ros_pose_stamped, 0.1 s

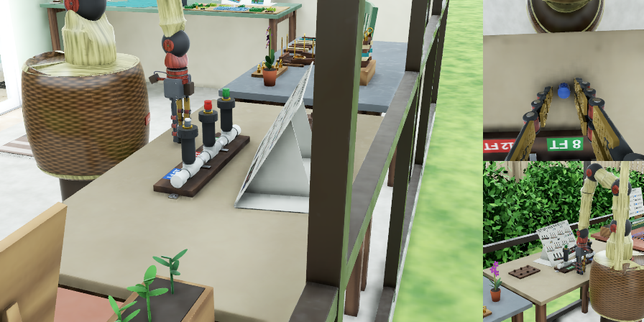R 328 -116 31, 0 0 -100, 26 97 0, 36. Base. Camera 667 -1770 633, -8 92 -38, 100 9 -1
pose: {position: {x: 0.3279, y: -0.1157, z: 0.0306}, orientation: {x: -0.132, y: -0.991, z: 0.000, w: 0.002}}
gripper: {position: 0.0365}
base: {forward: 0.0000, left: 0.0000, turn_left: 0.000}

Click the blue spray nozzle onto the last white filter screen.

pose: {position: {x: 0.3274, y: -0.1154, z: 0.0252}, orientation: {x: -0.132, y: -0.991, z: 0.000, w: 0.002}}
